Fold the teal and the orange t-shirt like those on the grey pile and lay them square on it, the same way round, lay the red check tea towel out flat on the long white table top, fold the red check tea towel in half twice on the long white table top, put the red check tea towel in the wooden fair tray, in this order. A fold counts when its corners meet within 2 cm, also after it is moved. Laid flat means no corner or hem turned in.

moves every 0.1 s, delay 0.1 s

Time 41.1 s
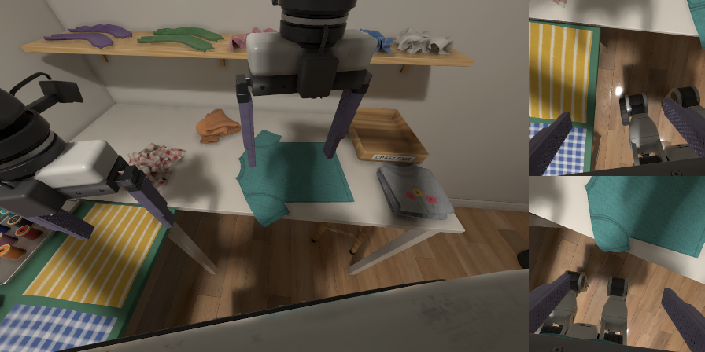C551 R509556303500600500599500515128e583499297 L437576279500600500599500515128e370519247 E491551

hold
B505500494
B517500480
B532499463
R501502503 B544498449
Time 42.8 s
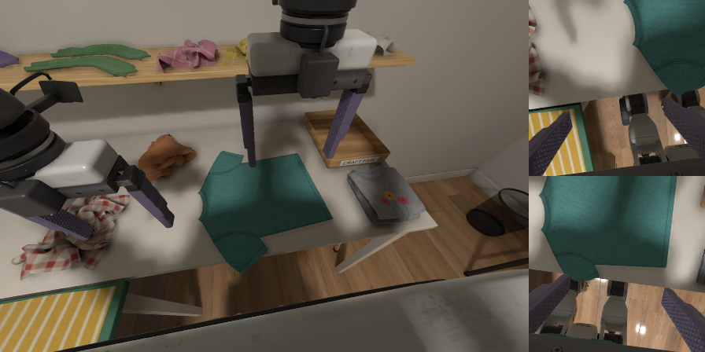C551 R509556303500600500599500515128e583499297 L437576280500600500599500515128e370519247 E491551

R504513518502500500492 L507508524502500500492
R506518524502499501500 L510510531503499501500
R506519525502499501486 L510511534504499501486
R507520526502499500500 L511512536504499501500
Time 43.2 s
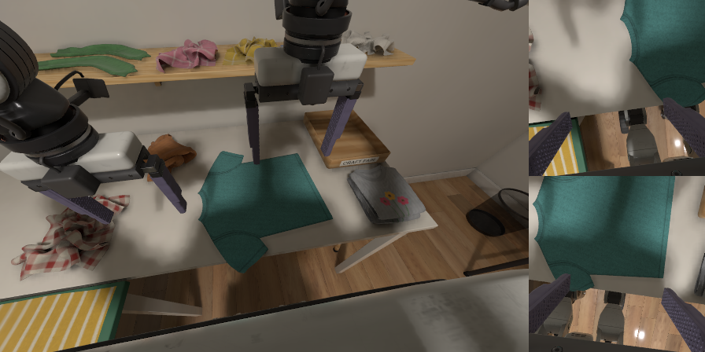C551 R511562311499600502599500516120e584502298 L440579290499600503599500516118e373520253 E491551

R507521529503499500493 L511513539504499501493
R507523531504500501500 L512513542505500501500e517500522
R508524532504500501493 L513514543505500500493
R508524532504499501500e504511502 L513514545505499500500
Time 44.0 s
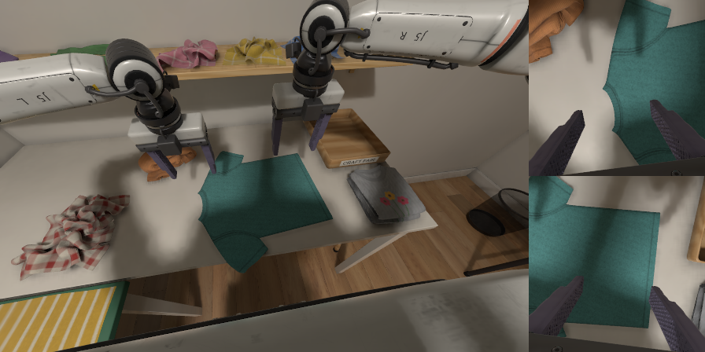C551 R517582338497599511598501519085e588514301 L450592327496599516598501519085e389524273 E491551

R507525532505499501491 L513516544507499501491
R507524531505499501500 L512516543507499501500
R506524530505498501492 L511515542507499501492
R506524529505498501500 L510515539507499501500
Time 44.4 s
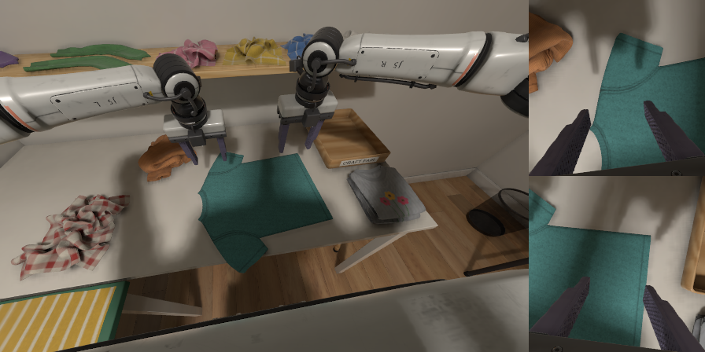C551 R520593352496598518598501520068e588521302 L456599346494597524598501520068e400528282 E491551

R505523527505499501491 L510515536507499501491
R505521525505499501500 L509515533507498501500
R504520523505499501491 L507514531507498501491
R503519520504499501500 L506514527507499501500
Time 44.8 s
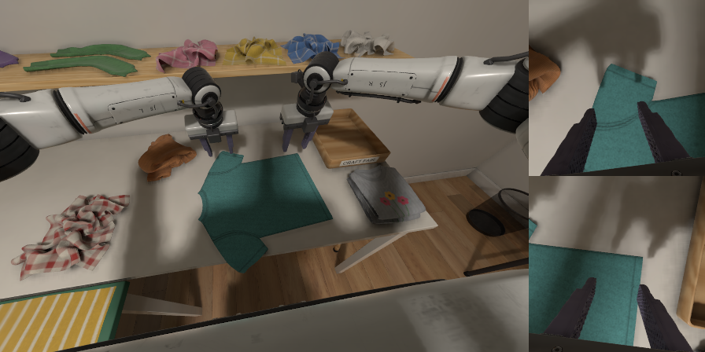C551 R523603364494597524597501523050e587527304 L460605361491594533597501523050e411532287 E491551

R502518518504499501492e498507501 L505513524507499501492
R502517515505499501500 L503513520507499501500
R501516513505499501495 L502512516507499501495
R500515510504499501500 L501512512505499501500
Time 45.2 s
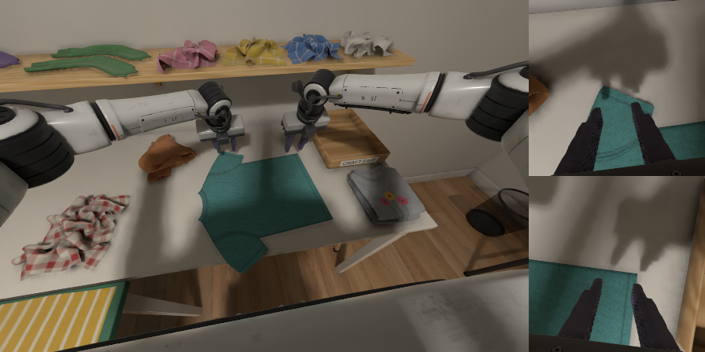C551 R524611371492595530597500524036e586531304 L461612371489590541597501524036e418537289 E491551

R499513509503499500500 L500512509504499500500
R499512508 L499511508
R499511507 L498510507
R499510506 L499509506
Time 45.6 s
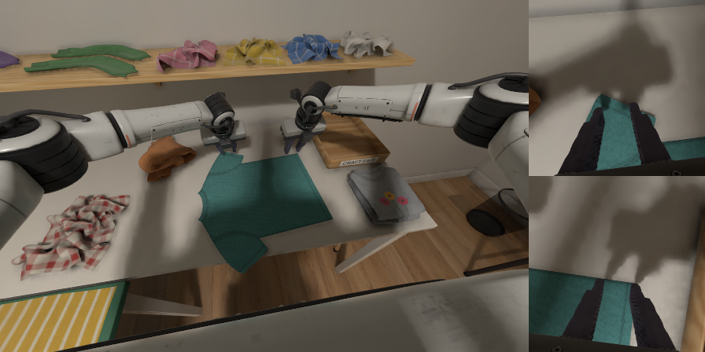C551 R524617375492594533597500525036e585535305 L461617375488588545597500525036e421540289 E491551

R499509505 L500508505
R499508504 L500508505
R500507504 L499508504
R499507503 L499507503
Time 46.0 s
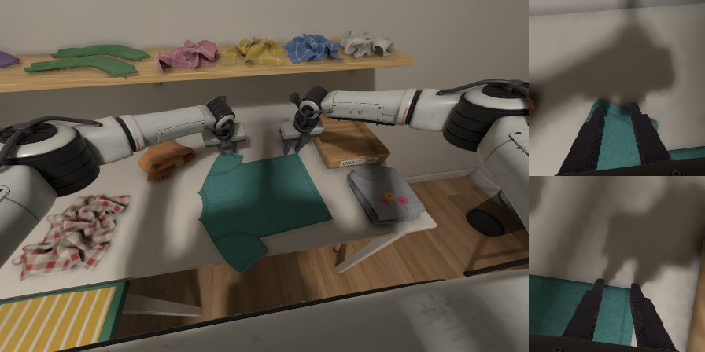C551 R523621377492594533597500525036e582537306 L461620377488588545597500525036e423543290 E491551

R499506503 L500506503
R499505502 L500505502
R500504501 L500505501
R500503501 L499504500
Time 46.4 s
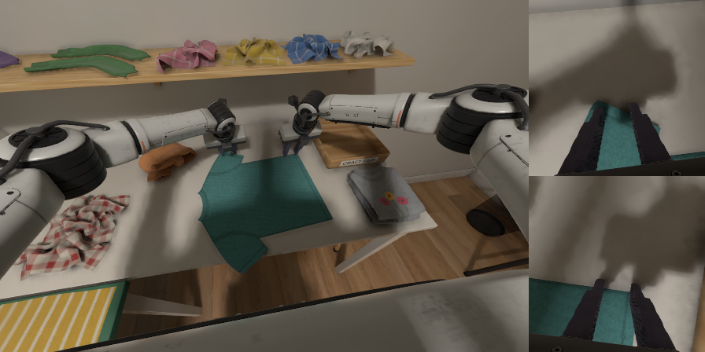C551 R523624378492594533597500525036e581539306 L461623378488588545597500525036e425545290 E491551

L500504500
R501503500
hold
hold
L500497499
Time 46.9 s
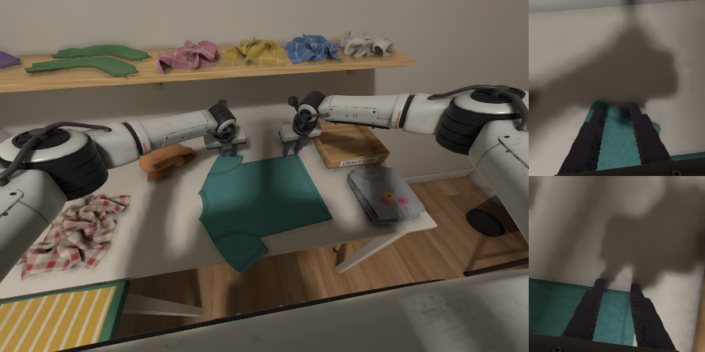C551 R523624379491594533597500525036e581539307 L461623379488588546597500525036e425545290 E491551

L500493498
L501495495
L502500493
L502505495
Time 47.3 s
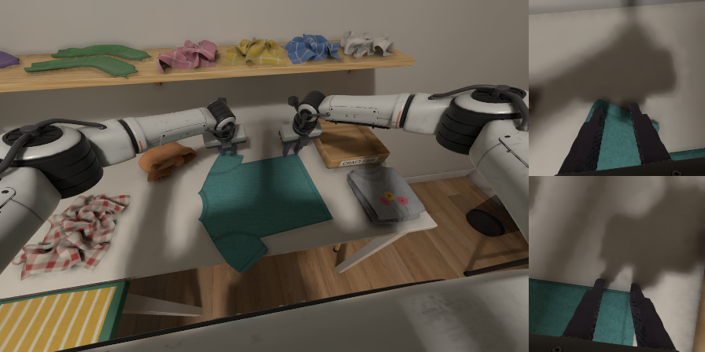C551 R523624379491594533597500525036e581539306 L461622377488588545597500525036e424544290 E491551

L500508498
hold
hold
hold
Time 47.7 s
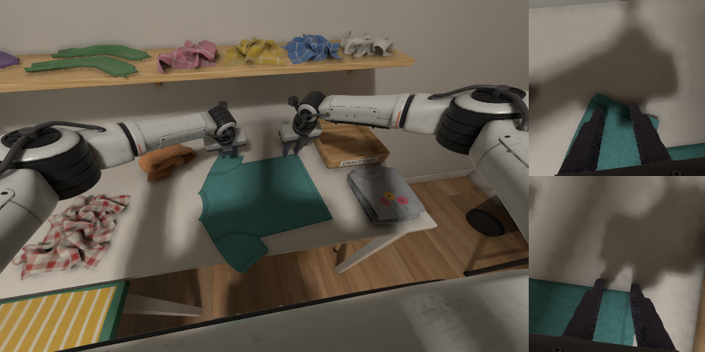C551 R523624379491594533597500525036e581539306 L462623376488588546597500525036e423544290 E491551

R499502500500500500492 L501503501499500501492
R498502500500500500490 L502503501499500501490
R497502500 L504502501500500500500
R497502499 L504502501500500499490
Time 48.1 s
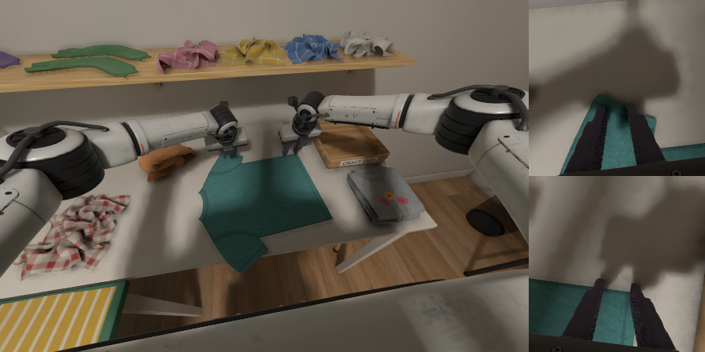C551 R522624379491594534597500525031e580539307 L462623376488588545597501525026e424544290 E491551

R497502499500500500490
R497502499 L503502500500500500495
R497502499499500500497 L504502501
R496502499499500500492 L504502501500500500495
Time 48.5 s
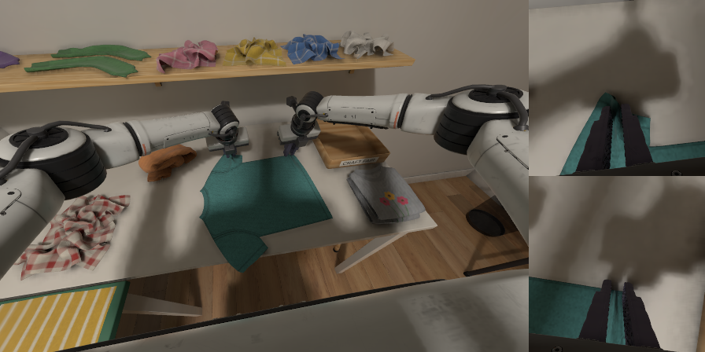C551 R521624378491594534597500525014e580539307 L463623376488588546597500525014e425545290 E491551

R496502499 L504502501
R496502499500500500497 L504502500499501500497
R496502498 L504502500
R497502498500500501504 L504502501500500500504
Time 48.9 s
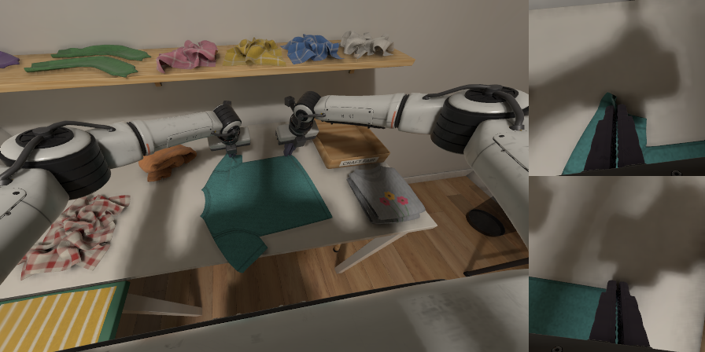C551 R520624378492594533597500525004e579539307 L464623377488588545597501525004e426545290 E491551

R498502499
hold
hold
R499502500499500500495 L501502500499500499495
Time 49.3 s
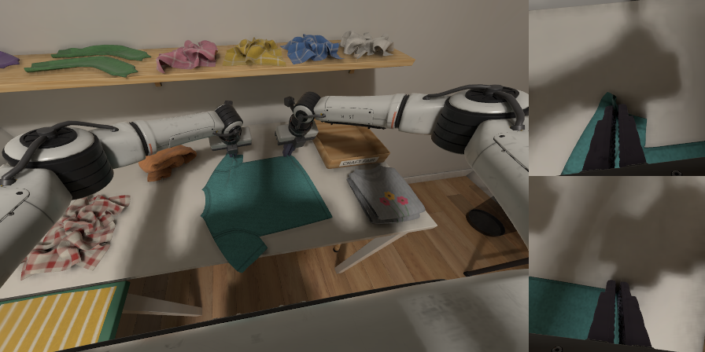C551 R519624378491594534597500525006e579539307 L465623377488588546597501525006e427545290 E491551

hold
R499502500500500500500
L501502500500500500500
hold
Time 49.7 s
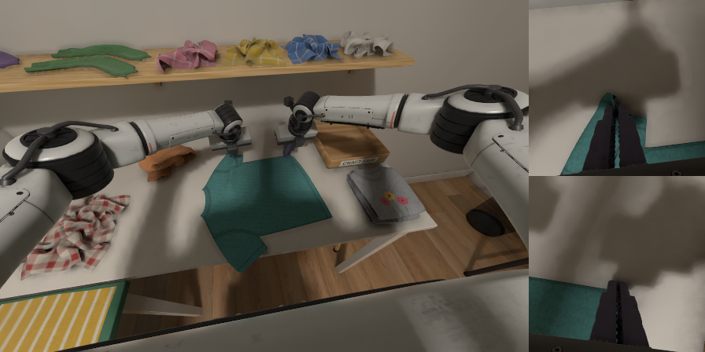C551 R519624378491594533597500525003e578539307 L465623377488588545597500525003e427545290 E491551

hold
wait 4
R500498499501500500500 L501495499501500500500
R500494498502500501500 L501487497502500500500
R500490497503500501500 L501482496502500500500
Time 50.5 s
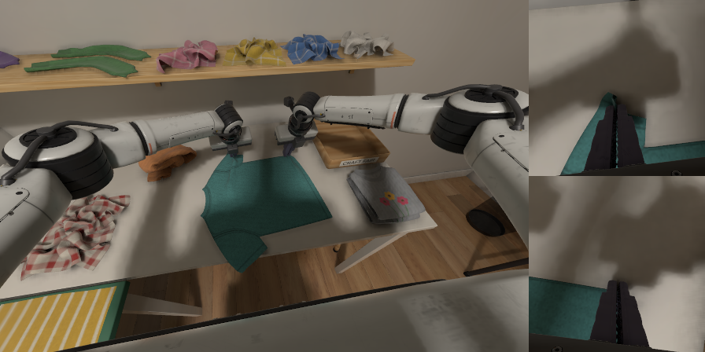C551 R519624377491594534597500525003e579539307 L466623377488588546597500525003e427544290 E491551

R501489497504500501500 L502481494502500501500
R502490496504500501500 L502482492502500501500
R501491494503500501500 L503483489502500501500
R501491494503500501500 L503485487502500500500
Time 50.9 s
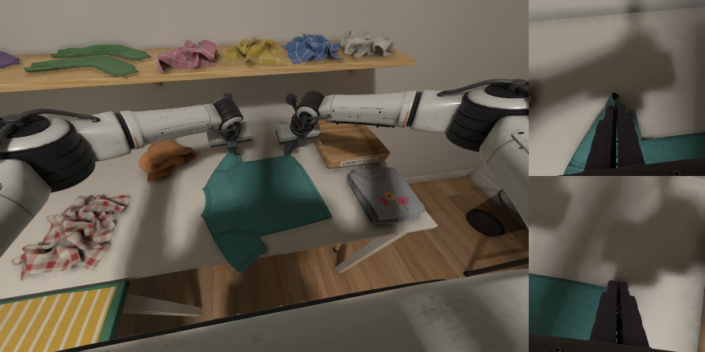C551 R519619376490591539597500525003e584536305 L466615374487586549597500525003e423539290 E491551

R502492493503500501500 L503485486502500500500
R503493492503500501500 L504486484502500501500
R503493491503500500500 L505487483502500501500
R503494491503500500500 L505489482502500501500
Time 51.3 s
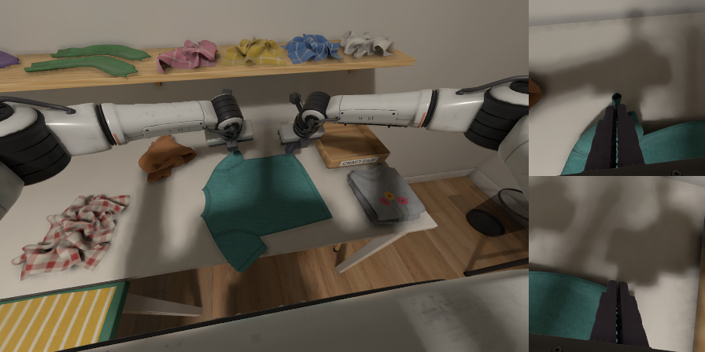C551 R520616373488589543597500525003e588535303 L468608368487584552597500525003e418535289 E491551

R502494490503500501500 L505491480
R503495489503500501500 L505492479502500500500
R503496489503500501500e511495494 L505493478502500501500
R503497488503500501500 L505495477502500501500
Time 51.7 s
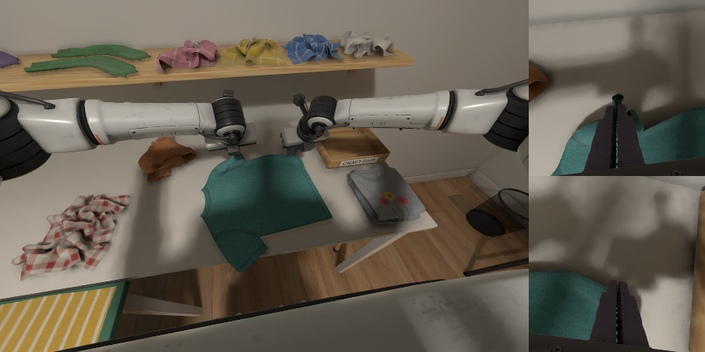C551 R521613368488587548597500525003e593533301 L470604359486582555597500525003e415532288 E491551

R503498488503500501500 L507497477
R503499488503500501500 L507499478502500500500
R503500489503500500500 L506500477502500501500
R503501489503500500500 L505502477502500501500
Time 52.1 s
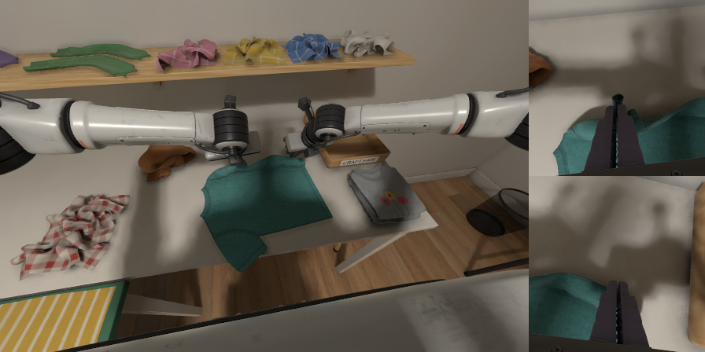C551 R523611363486584552597500525003e598532299 L473602349486581558597500525003e413530287 E491551

R503502489503500501500 L505504478502499501500
R503503489503500501500 L506506479502499501500
R503503489503500501500 L506507479502500501500
R503504490504500501500 L505509481
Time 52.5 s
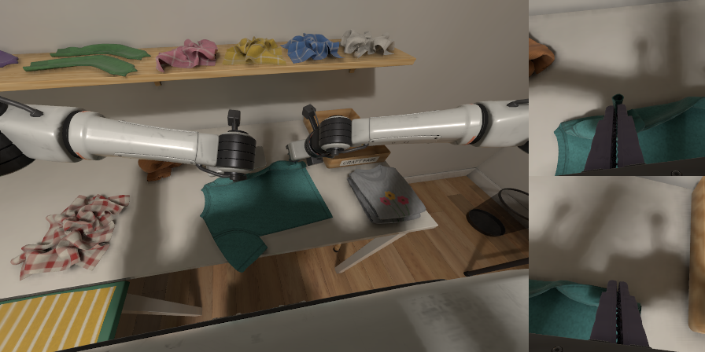C551 R524612358485582556597500525003e601534296 L475603339484578560597500526003e414530288 E491551

R503505491504500501500 L505510482501500500500
R502505492503500501500 L505511484502500500500
R501506492503500501500 L504512485502500501500
R502507493503500500500 L503514486502500501500
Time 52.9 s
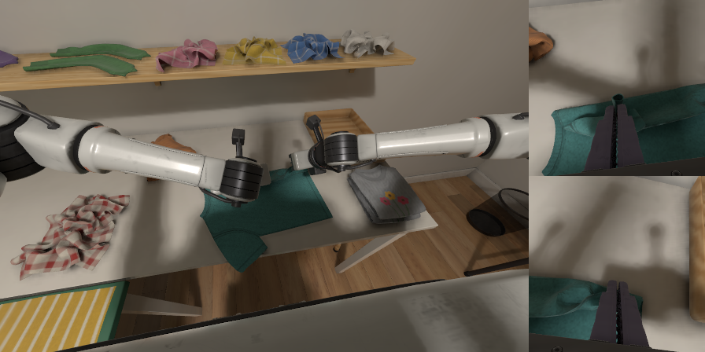C551 R525614354484578560597500525003e604536294 L477607332484576563597500525003e417533289 E491551

R502507495503500500500 L503514489502500501500
R501504497502500501500 L502509494
L501503498
hold
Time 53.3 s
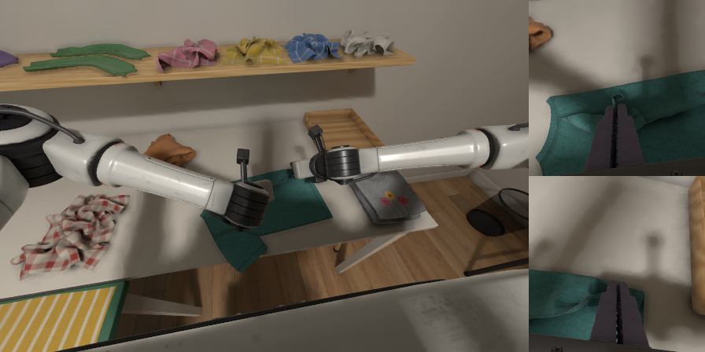C551 R526616352483575564597500525003e606539293 L479612327483574565597501525003e420537289 E491551

hold
hold
R499497501 L498494504
R499493503 L497487508
R499491504 L497484511
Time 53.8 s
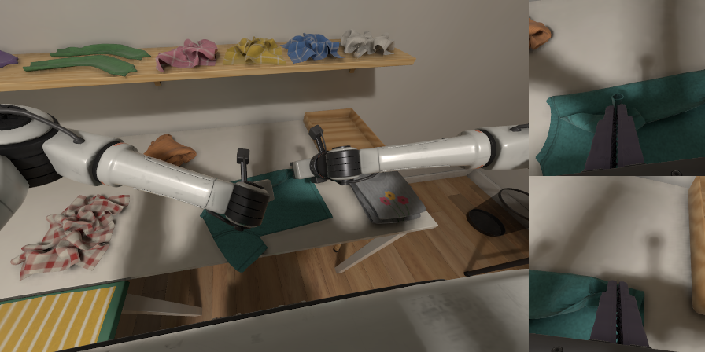C551 R526616352483575564597500525003e606539293 L478611327483575564597501525003e419536289 E491551

R499490505 L498483513
R499489506 L497482514501500500500
R498490507 L496482515
R498490508 L496483516
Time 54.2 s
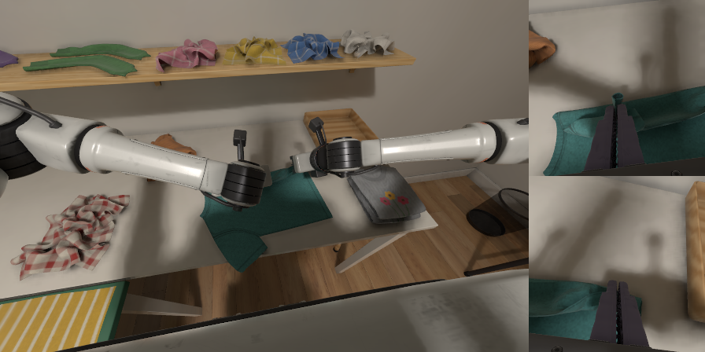C551 R525612354483575563597500525003e605537293 L477604333483574565597500525003e417531289 E491551

R498491508 L496484517
R498493508 L496487517
R497495509 L496490517
R498497510e495495504 L496494518
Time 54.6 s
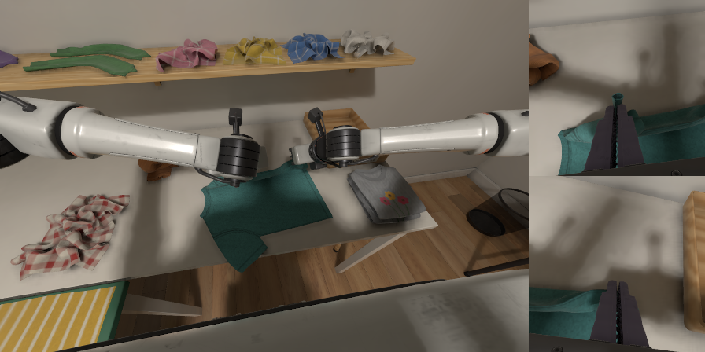C551 R524608358483575563597500526003e604535294 L475597340483574565597500525003e415527288 E491551

R498498510 L496497517
R498500510 L496500516
R498502510 L497503515
R498503509 L497505514
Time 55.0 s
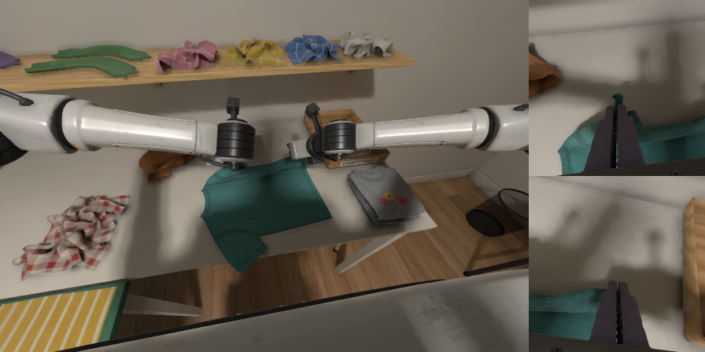C551 R523608362483575563597500526003e602534296 L474596348483574565597500525003e414527288 E491551

R498504509 L497506513
R497504509 L497507512
R497505508 L497508511
R499505507 L498508509
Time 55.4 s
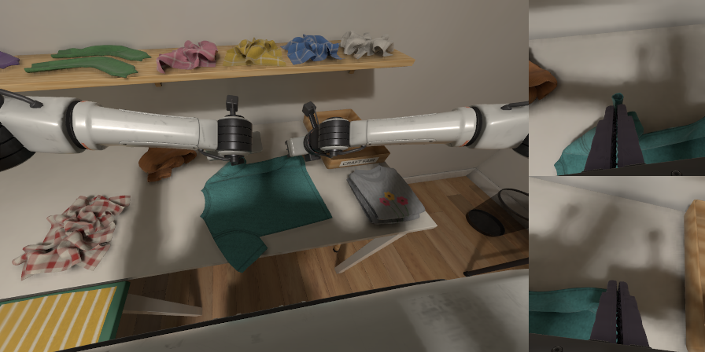C551 R522609366483575563597500526003e600535297 L472599353483574565597500525003e415529288 E491551

R499504506 L499507507
L499505504
hold
R500500500
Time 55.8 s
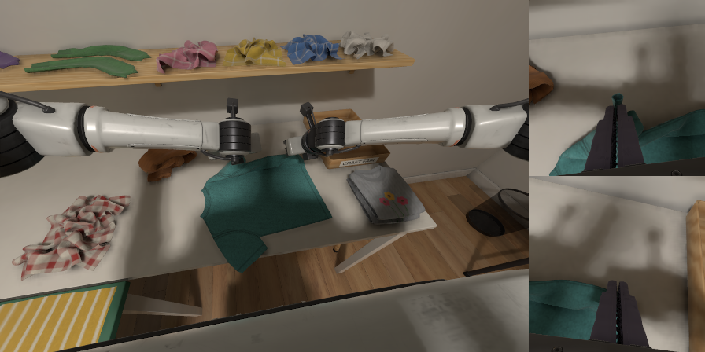C551 R522611368483575563597500526003e599536298 L471602356483574565597500525003e415531288 E491551

hold
hold
hold
R500502502499501499500 L499503504499500500500
R499505504498501499500 L498507509498500499500
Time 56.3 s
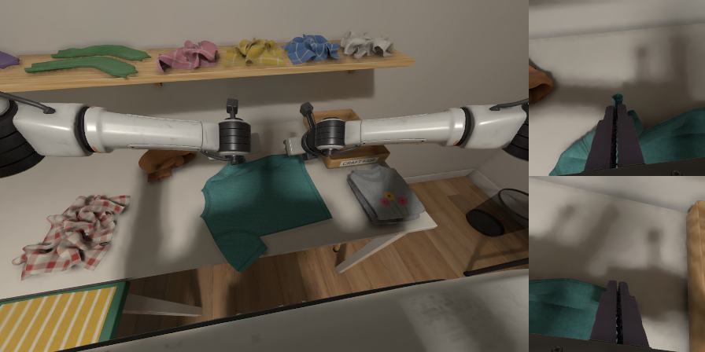C551 R522611368483575563597500525003e599536298 L471602356483574565597500525003e415531288 E491551

R499507506496500499500 L497512513497501499500
R498508507495500499500 L497513516497501499500
R498507508495501499500 L496514517497501499500
R498508508496501499500 L496516518497501499500
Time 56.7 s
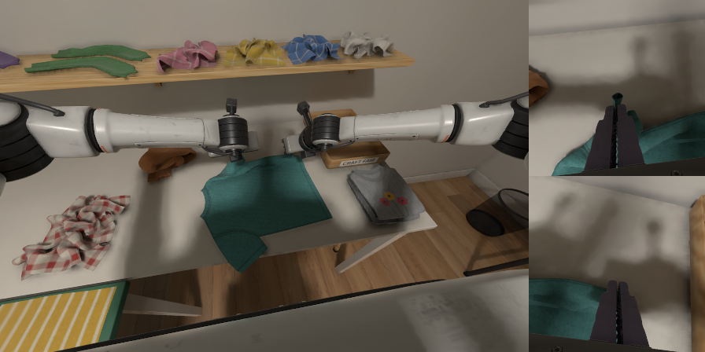C551 R521614371485579560597500525003e595536300 L470606362484577562597500525003e416533289 E491551

R498509508496500499500 L496516519497501499500
R498509508495500499500 L496516518496500499500
R498508508495501499500 L496514517497500499500
R498507508496501499500 L497513516497501499500
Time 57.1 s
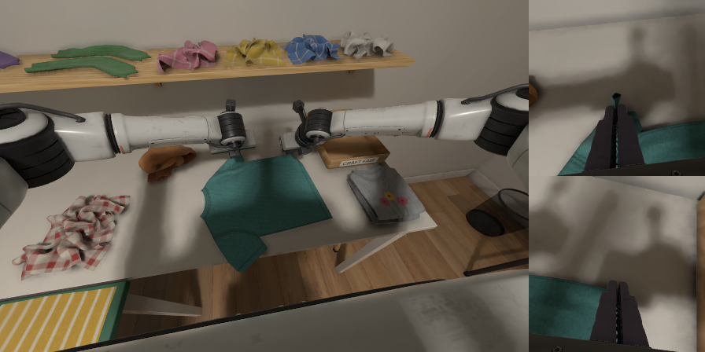C551 R520618375487583554597500524003e591536302 L468613370485580558597500524003e419537289 E491551

R499506506497500499500 L497512513498501499500
R499504504497500499500 L498508510499500499500
R500501501499500500500 L499500502500500500500
R500497498502500500500 L501492495501500500500
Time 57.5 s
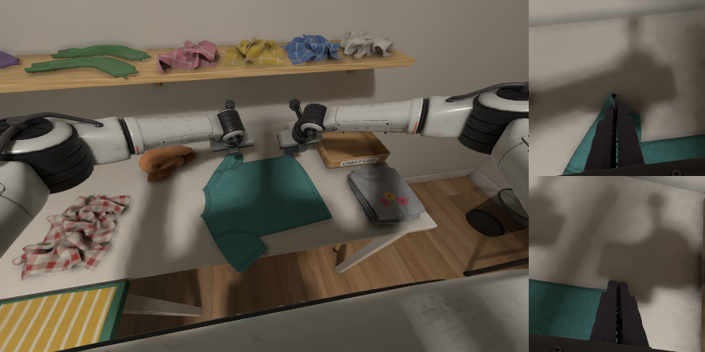C551 R520620377488586549597500523003e586537304 L467619376487583555597500523003e423541290 E491551

R501494496503500501500 L502488491502500501500
R501493495503500501500 L502487490502500501500
R502494495503500501500 L502486489503500501500
R502494494504500501500 L503485487503500501500
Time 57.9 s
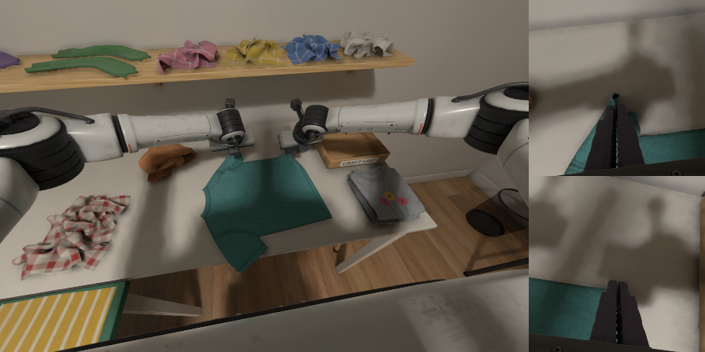C551 R520618376487584552597500523003e589536303 L468614373486581557597500523003e420538290 E491551

R502493494504500501500 L503486486503500501500
R502493493504500501500 L504486486503500501500
R502494493505500501500e507496497 L503488486503500501500
R501495493505500501500e507497497 L503489485504500501500
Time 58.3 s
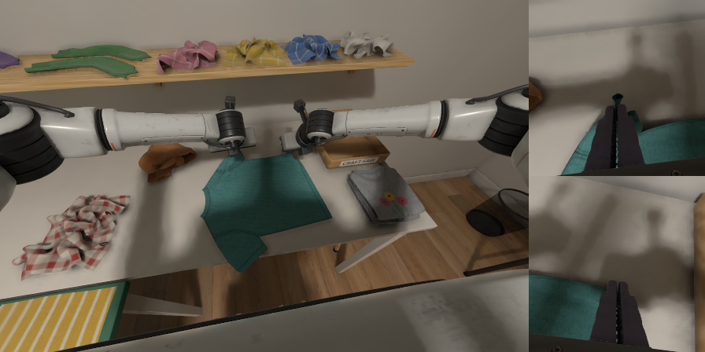C551 R521615373486581557597500523003e593536301 L469608367486578561597500523003e417534289 E491551

R501495493505500501500 L504491484504500501500
R502495493505501501500 L504492485504500501500
R502497493505500501500 L503494485504500501500
R502498493505500501500 L503497485504500501500
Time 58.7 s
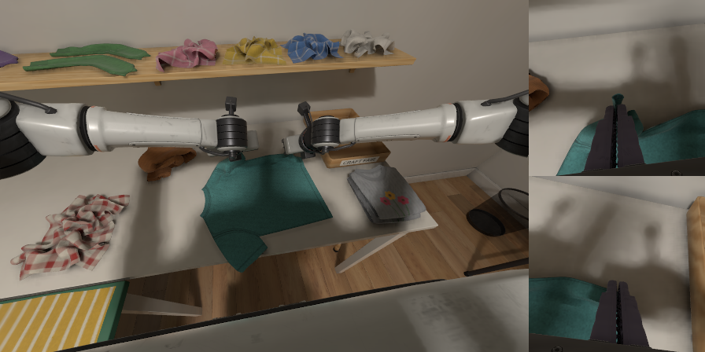C551 R521612370485576563597500523003e596535300 L471603360485574566597500523003e415531288 E491551

R501499493504500501500 L504499485
R501500494503500501500 L504501485501499501500
R502501494 L503503485501499500500
R502501494 L504505486501500500500
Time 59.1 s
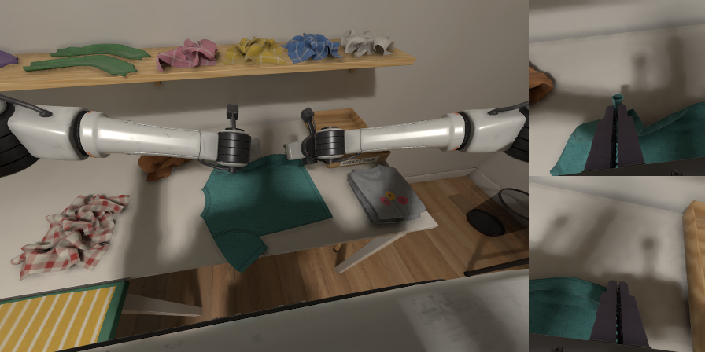C551 R522612367484572568597500523003e599536298 L472602353483571569597500523003e415530288 E491551

R501500494501500500500 L503507487
R501501494 L503509487
R502502495 L503510488
R501502495 L503511489
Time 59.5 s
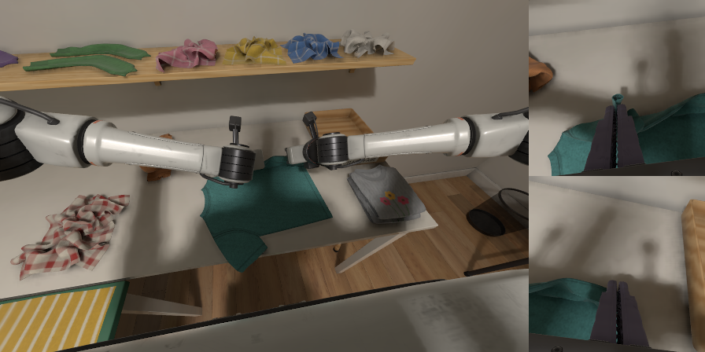C551 R523612364484571569597500523003e601537297 L474605347483570569597500523003e415532288 E491551

R501502495501500500500 L503512489
R501503496 L502513490
R501503496 L502513491
R501503497 L502512492501500500500
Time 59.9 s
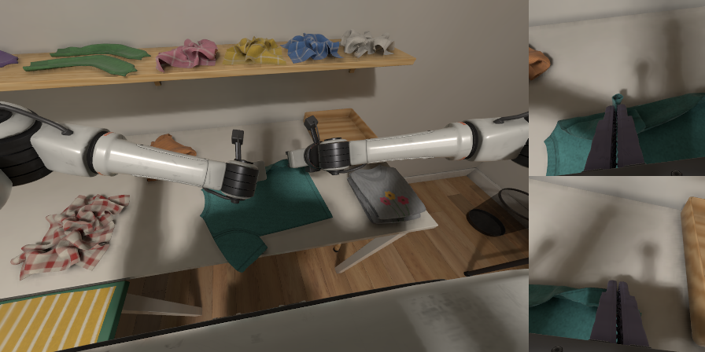C551 R523613362484570570597500523003e602538296 L475610343483570569597500523003e416535289 E491551

R501503497501500500500 L502511494
R500502498 L501509495
R500501499 L500506497
hold
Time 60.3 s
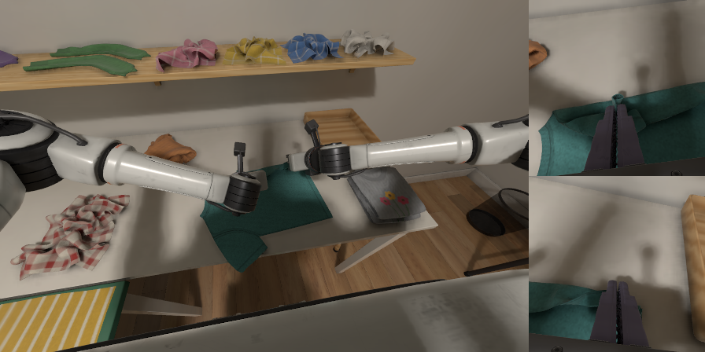C551 R524614361484569570597500523003e602539296 L475615340483569570597500523003e418538289 E491551

L500500500
hold
hold
R501501499 L501502497
R501502497 L501504494
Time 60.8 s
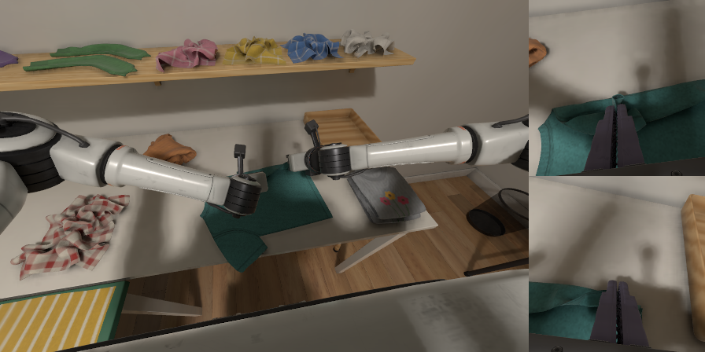C551 R524614361484569570597500523003e602539296 L476615339483569570597500523003e418539289 E491551

R501503496 L502505491501500500500
R501503495 L503506490
R501502496 L503506491501500501500
R501502497500500500517 L501505493
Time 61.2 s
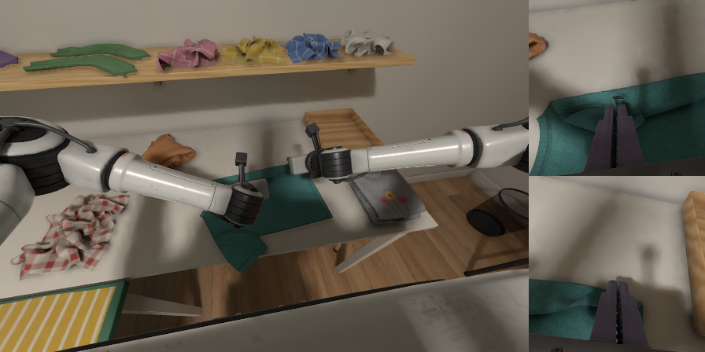C551 R524615359484569570597500523003e603540295 L477618335483569571597500523003e419540289 E491551

R505500497 L501503496
R508498497500500500537
R508496497499500500500
R507495495498500500538
